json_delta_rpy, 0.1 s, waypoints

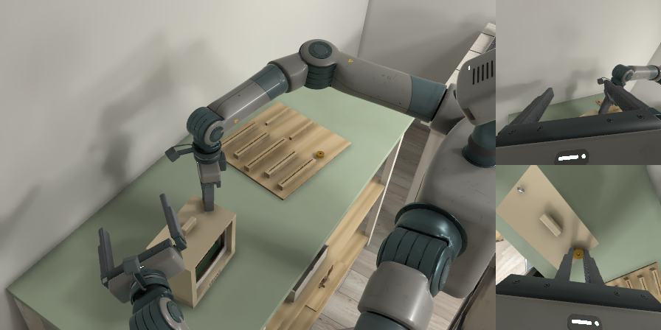R 603 157 182, 0 0 -100, 71 -70 0, 24. L 570 437 408, 77 -63 -11, -54 -74 41, 128. Base. Camera 32 896 1223, 38 -61 -70, -83 -55 4

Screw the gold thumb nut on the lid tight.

{"right": {"position": {"x": 0.3, "y": 1.2, "z": 0.6}, "rotation": {"roll": 0.4, "pitch": 0.0, "yaw": -56.2}, "grip": 0.00}, "left": {"position": {"x": 0.2, "y": 0.9, "z": -0.4}}, "base": {"forward": 0.4, "left": 0.2, "turn_left": 0.0}}
